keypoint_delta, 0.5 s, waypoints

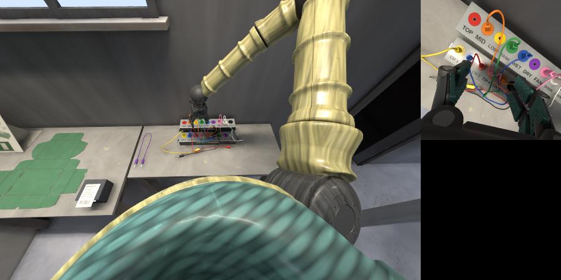R -71 643 600, -8 98 16, 94 2 34, 77. Base. Head -30 54. Camera 835, 0 81 58, 100 0 0

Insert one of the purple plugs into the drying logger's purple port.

R315516473514488399530495374 B500500500 E501499
